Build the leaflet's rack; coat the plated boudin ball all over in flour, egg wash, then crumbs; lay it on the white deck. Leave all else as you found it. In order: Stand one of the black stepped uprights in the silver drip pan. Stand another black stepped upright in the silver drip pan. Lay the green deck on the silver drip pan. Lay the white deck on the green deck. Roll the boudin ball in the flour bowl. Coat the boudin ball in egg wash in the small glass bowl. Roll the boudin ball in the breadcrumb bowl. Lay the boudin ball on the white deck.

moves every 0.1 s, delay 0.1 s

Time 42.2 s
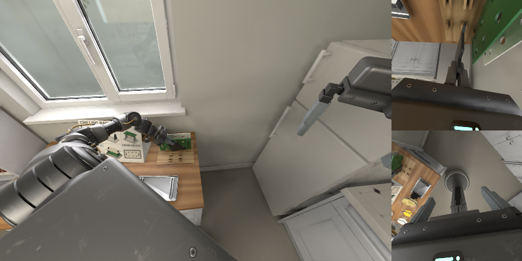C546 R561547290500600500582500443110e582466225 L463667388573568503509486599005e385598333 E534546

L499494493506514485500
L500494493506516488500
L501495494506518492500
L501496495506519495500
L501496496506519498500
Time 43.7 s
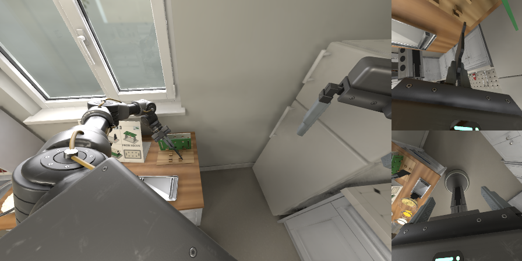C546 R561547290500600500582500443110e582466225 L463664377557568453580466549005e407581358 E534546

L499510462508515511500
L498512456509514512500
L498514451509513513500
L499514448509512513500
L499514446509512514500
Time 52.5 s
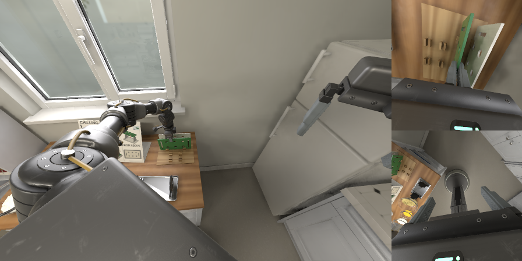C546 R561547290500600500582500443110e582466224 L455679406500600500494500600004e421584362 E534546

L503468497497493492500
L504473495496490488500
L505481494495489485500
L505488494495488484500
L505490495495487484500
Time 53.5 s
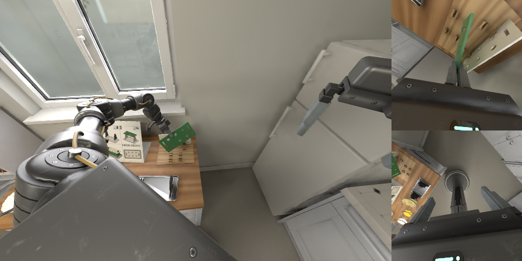C546 R561547290500600500582500443110e582466225 L459664402545589493463525590004e402580356 E534546

L504493496495488485500
L504493496495487485500
L504493495495487484500
L504493494496487484500e477500482
L503493493496487484500
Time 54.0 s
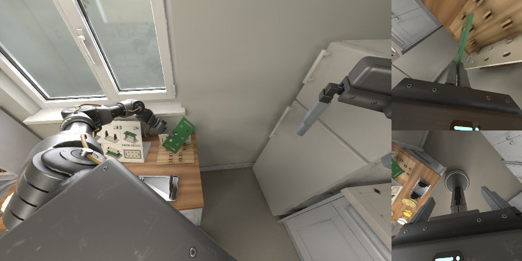C546 R561547290500600500582500443110e582466224 L461660399570572500453545576004e390582346 E534546

L503493492496486485500
L503493491496486485500
L503493490496486485500
L502493489496486484500
L502493487497485485500
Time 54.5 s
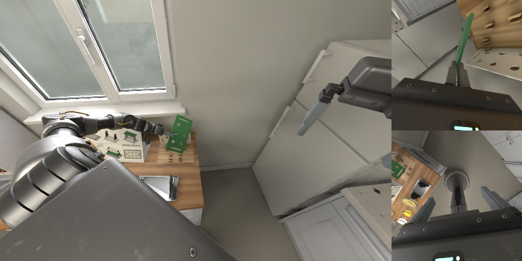C546 R561547290500600500582500443110e582466225 L463657396583554513450561561004e381583339 E534546

L501493485497485486500
L501493482498485486500
L500493480498485486500
L500494477498484486500
L500494475499483487500
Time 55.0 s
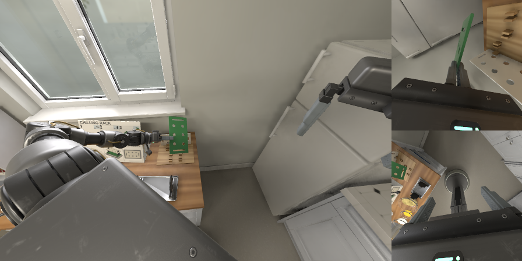C546 R561547290500600500582500443110e582466225 L463654386587533536453577543004e372585326 E534546

L499495472499483488500e491512478
L497496470499483489500
L496498469499482489500
L495500468500482489500
L493502468500482489500
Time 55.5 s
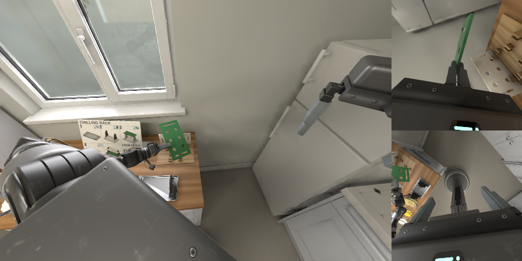C546 R561547290500600500582500443110e582466224 L461652371577518561458587527004e368593312 E534546

L492504468499482489500
L492506468499482489500
L491508468499483490500
L490510468500483490500
L489511468500482489500
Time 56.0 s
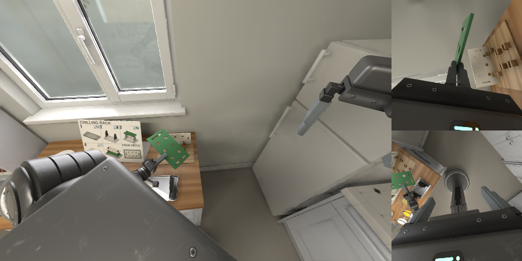C546 R561547290500600500582500443110e582466225 L457655357559508580467593515004e370607292 E534546

L488513468499482489500
L487514468499482489500e524525448
L486516468499482490500e527522450
L486516468499482490500e530519452
L485517468499482490500
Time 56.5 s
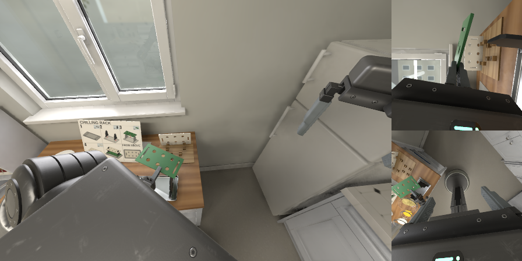C546 R561547290500600500582500443110e582466225 L449663339529501596483598504004e383622260 E534546

L486517468500483490500
L487516470500484491500e537510451
L488514472499485491500e536506454
L490511478499488493500e528503467
L494507485500492496500e519502482
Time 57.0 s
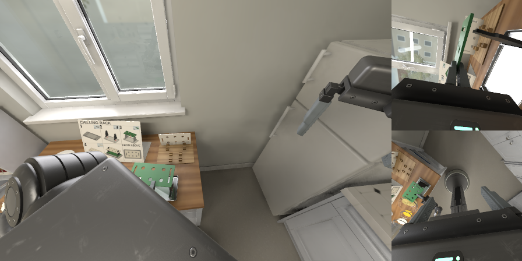C546 R561547290500600500582500443110e582466225 L442670325503500600498600500004e400627238 E534546

L497504493e510501491
hold
hold
hold
hold
L500504499
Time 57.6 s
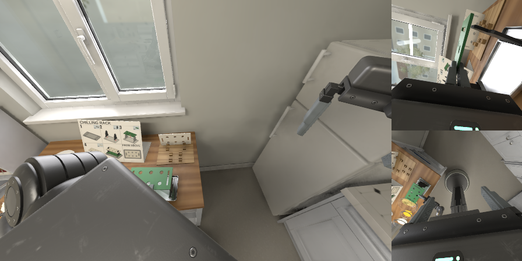C546 R561547290500600500582500443110e582466224 L442672323500500600500600500004e403627235 E534546

L500509499500501499500
L500508500
L500503500500500500500
hold
hold
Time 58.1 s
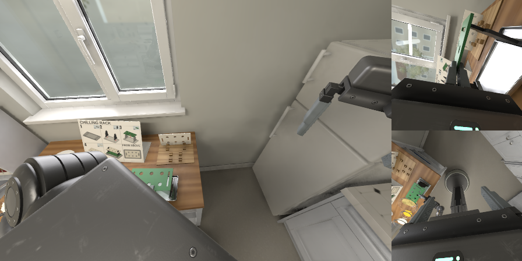C546 R561547290500600500582500443110e582466224 L442674323501500600500600500004e404628236 E534546

L500501499
L501503498501501500500
L501505499
L500505500
L500504500
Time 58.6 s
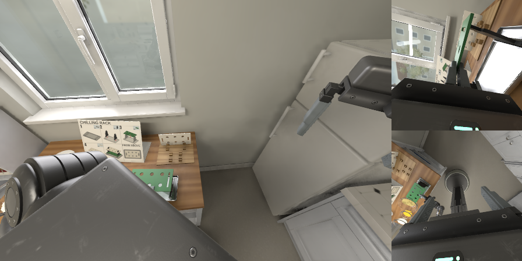C546 R561547290500600500582500443110e582466225 L442676323502499600501600501004e405629236 E534546

hold
hold
hold
L499510500
L499518500
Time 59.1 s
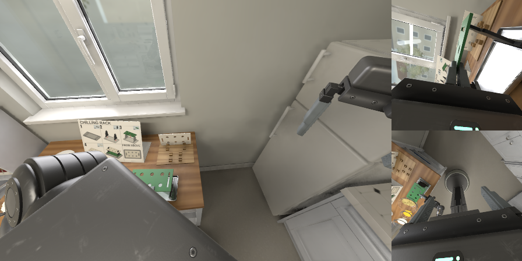C546 R561547290500600500582500443110e582466225 L442676323501499600502600501004e406629236 E534546

L500522499
L500520499497499503500
L500521499494500503500
L500525500491500503500
L501529500487501503500
